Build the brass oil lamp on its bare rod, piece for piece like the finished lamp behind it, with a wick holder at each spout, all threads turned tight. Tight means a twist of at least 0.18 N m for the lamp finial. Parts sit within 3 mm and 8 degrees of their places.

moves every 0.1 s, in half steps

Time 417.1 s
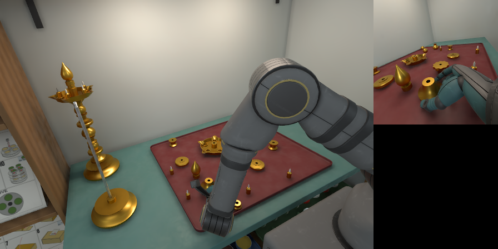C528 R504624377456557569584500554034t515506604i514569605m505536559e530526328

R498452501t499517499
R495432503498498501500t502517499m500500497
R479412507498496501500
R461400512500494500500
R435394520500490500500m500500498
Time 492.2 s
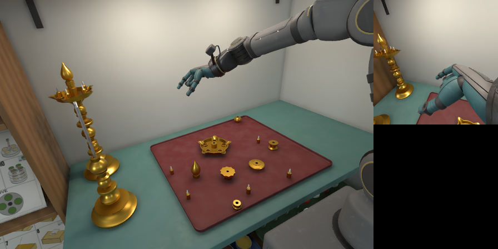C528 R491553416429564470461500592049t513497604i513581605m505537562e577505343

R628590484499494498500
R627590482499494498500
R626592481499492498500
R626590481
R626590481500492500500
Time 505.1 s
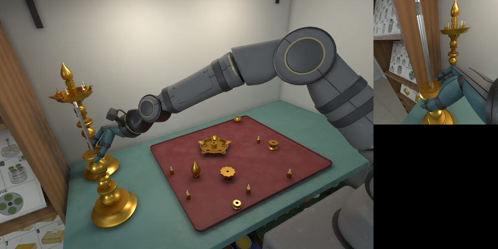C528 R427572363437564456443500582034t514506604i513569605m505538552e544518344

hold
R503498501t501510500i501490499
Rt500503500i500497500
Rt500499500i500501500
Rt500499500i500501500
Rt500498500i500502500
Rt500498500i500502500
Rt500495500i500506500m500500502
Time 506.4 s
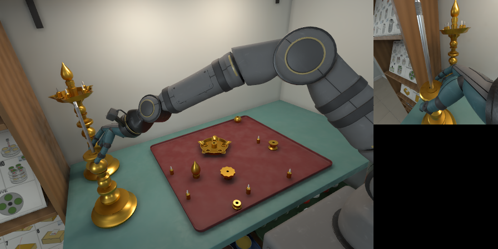C528 R427572363437564456443500582043t513501604i513577605m505537558e544518344

R505496504
R516478512
R532458526
R555444545500498500500
R572442565500496500500
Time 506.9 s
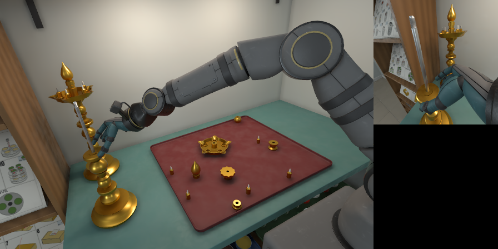C528 R429569365437564456443500582043t513501604i513577605m505537562e548516345

R587458587500492500500
R595476603500488500500
R601490613500486500500
R606500618500484500500
R611506615498484501500
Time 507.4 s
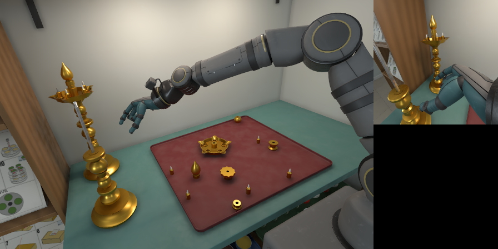C528 R448563384440565453438500578043t513501604i513577605m505537562e564516356

R617512609498486501500
R625518598498488501500
R632524587498490501500
R638530572500492500500
R643536561500494500500
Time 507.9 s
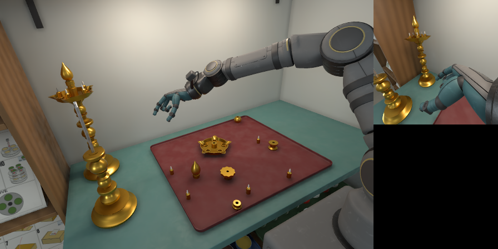C528 R469566401444564448432500574043t513501604i513577605m505537562e580522365

R645538548e604522507
R648540542e605522499
R648542537500502500500e602520490
R650544536500506500500
R649544534498508501500
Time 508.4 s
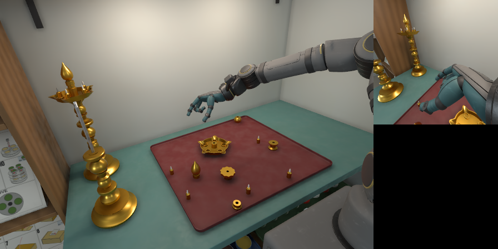C528 R500575411444565448432500573043t513501604i513577605m505537562e600526365

R649544534498512501500
R648544533498514501500
R648544533499518498500
R648544533499520498500
R649544534499522498500
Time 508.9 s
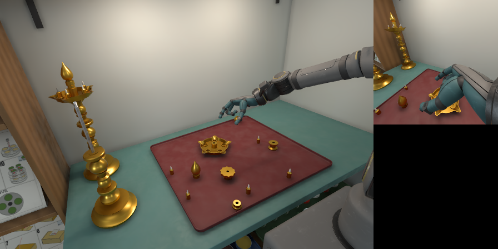C528 R529583417439564454440500580043t513501604i513577605m505537562e616529358

R649544534500524500500
R651546533500528500500
R648546533500530500500
R648546533500532500500
R647546531500534500500
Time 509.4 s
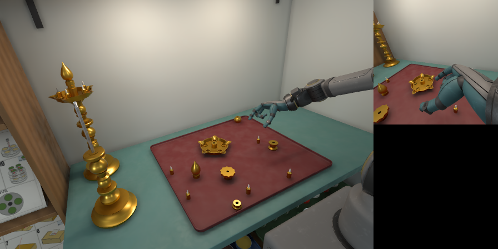C528 R557592423431564466455500589043t513501604i513577605m505537562e628533350

R643550531499534498500
R621568525499530498500
R590582519499524498500
R550588509
R520580503
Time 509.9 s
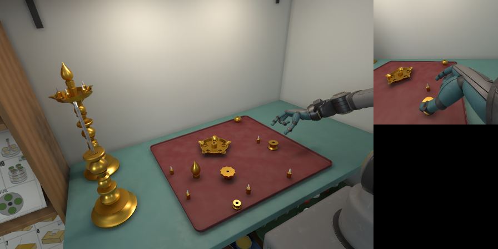C528 R579605428426564479473500596043t513501604i513577605m505537562e635540345

R502556499
hold
hold
hold
R498500501
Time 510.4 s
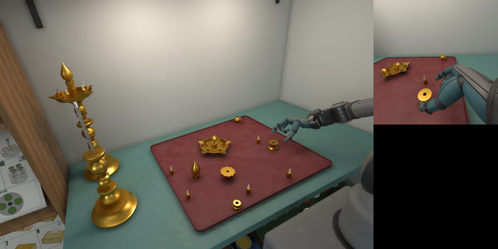C528 R579612428426564480474500596043t513501604i513577605m505537562e636544346

hold
hold
hold
R498500501
R496500500
hold
hold
R498500501
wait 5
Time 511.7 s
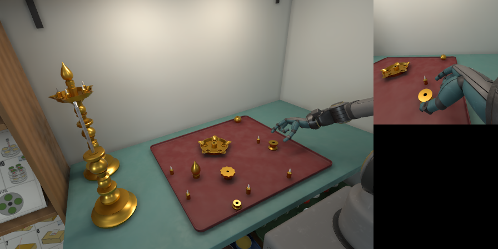C528 R579612428426564480474500596043t513501604i513577605m505537562e635544347

R487516498500502500500t499505500i500495500
R477530495
R467540491t500505500i500495500
R470540491t500504500i500496500
R478528494t500501500i500499500
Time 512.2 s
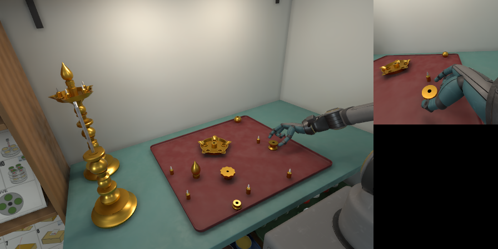C528 R575617427426564480475500597033t513507604i513571605m505537562e636547348

Rt500503500i500496500m500500499
Rt500501500i500498500m500499500
Rt500503500i500497500m500499500
Rt500501500i500501500m500500501
Ri500501500
Rt500502500i500497500
Rt500505500i500495500
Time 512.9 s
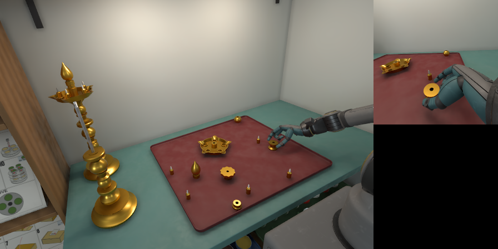C528 R574619427426564480475500597028t513511604i513567605m505537563e636548348

Ri500495500
Rt500505500i500495500
Rt500504500i500495500
Rt500504500i500495500
Rt500501500i500494500
Rt500502500i500497500m500500499
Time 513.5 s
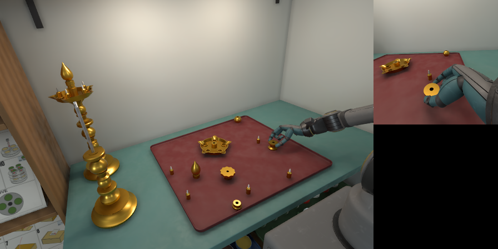C528 R574619427426564480475500597020t513515605i513560606m505537563e636548348

Rt501506499i501494499m500500498
Rt501511498i501490497m500500497
R498496501t501512498m500500497
R496474500t501513497i501489497m500500497
R487448501t501513498m500500497
R461422499503498501500t501512498
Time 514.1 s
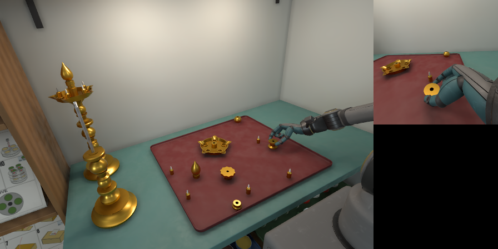C528 R573616427426564480475500597018t513517604i513559605m505537558e636546348

R431408499502496499500m500500497
R401406498500492500500
R380410498500488500500
R368414497500486500500m500500498
R367414498501484502500
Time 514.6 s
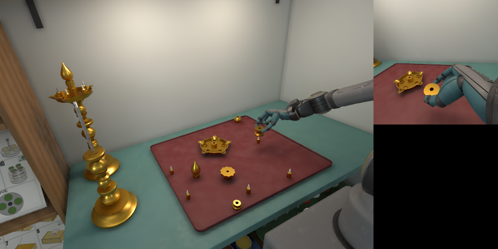C528 R556599426427565477470500595018t513517604i512559605m505537555e629535350

R365414499500484500500
R366416496500486500500m500501499
R365416495500486500500
R365416492501488502500
R367414486501488502500
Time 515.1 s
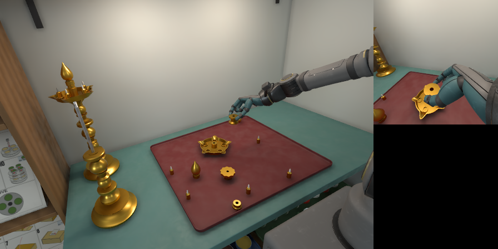C528 R530583426430565470460500592019t513517604i512559605m505538553e615525356

R367414482501488502500
R368416472500488500500
R369416465500490500500
R371416457500492500500
R374418450501492502500
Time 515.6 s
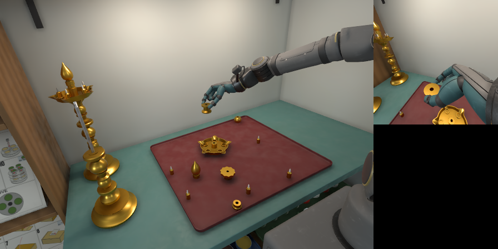C528 R507569422432565465454500589019t513517604i512559605m505538553e599518358

R378420444
R381422438501494502500
R384422429
R386424421
R389424415
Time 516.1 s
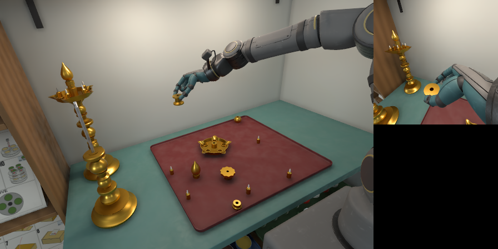C528 R481552409434564462450499587019t513517604i512559605m505538553e585511353

R393428408
R397428404
R400430402498502501500
R402430401500504500500
R401430399
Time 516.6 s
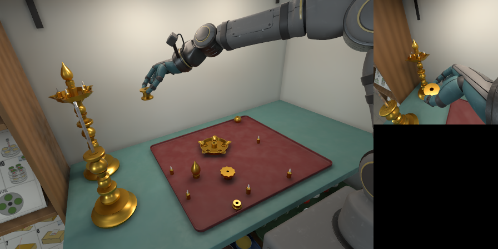C528 R461539391433564462451500587019t513517604i512559605m505538553e572506344

R401430399500506500500
R401432399501506502500t500512498
R402438405501506502500
R404448413501506502500
R407464426
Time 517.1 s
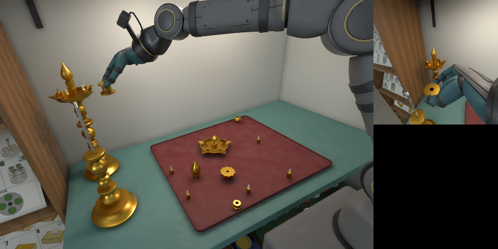C528 R441527373432565465453500588019t512517604i512559605m505538553e559507337

R412482439
R425500455
R441512468
R465514483
hold
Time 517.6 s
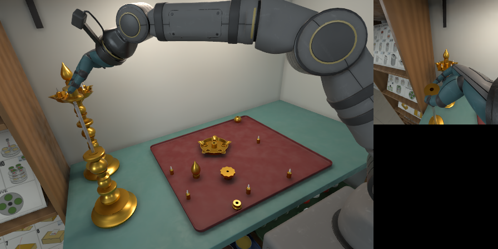C528 R427526364432565466455500589019t512517604i512559605m505538553e547513336

R496502497
hold
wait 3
R504498503
R506498503
hold
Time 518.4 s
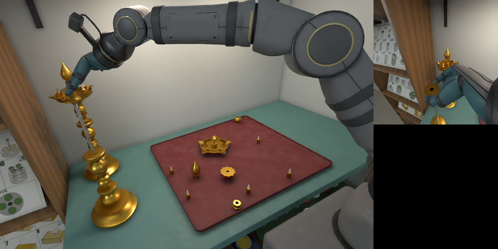C528 R426527363432564466455499589019t512517604i512559605m505538553e546513335

hold
hold
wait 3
R503500501
R503502501
R503506501
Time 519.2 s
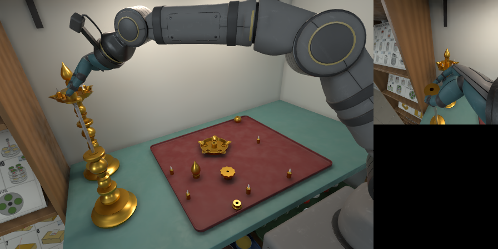C528 R427527363432564466455499589019t512517604i512559605m505538553e547513335

R503508501
R504510503
R504512503
R502512504
R501514502
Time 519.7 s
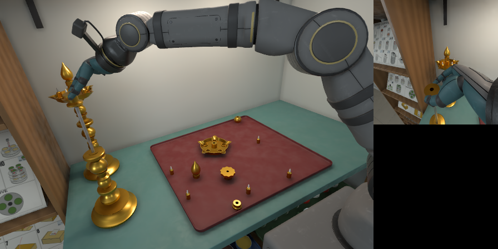C528 R427529363432564466455499589019t512517605i512559605m505538553e547512335

R501514502
R503514501
R504512503
hold
hold
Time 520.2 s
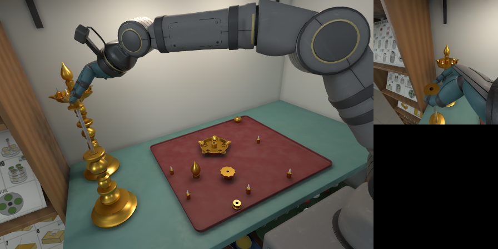C528 R427531363431564466455499589019t513517605i513559605m505538553e548512335

R501498502
hold
hold
hold
hold
hold
